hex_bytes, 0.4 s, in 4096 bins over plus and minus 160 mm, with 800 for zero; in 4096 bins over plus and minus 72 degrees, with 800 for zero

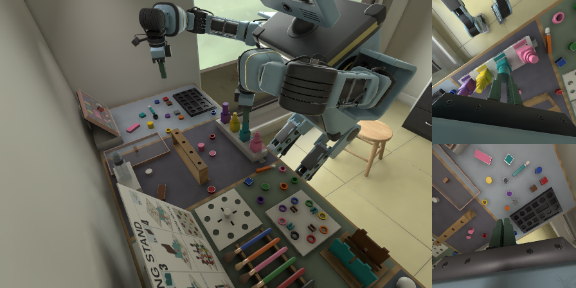R -230 430 889, 0 100 -1, -11 1 99, 4. L 98 529 707, 0 100 0, -24 0 -97, 12. Base. Camera 666, -2 68 73, 100 3 0

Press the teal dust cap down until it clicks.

800800800800800800F037FC7FF897803809800E44800800800
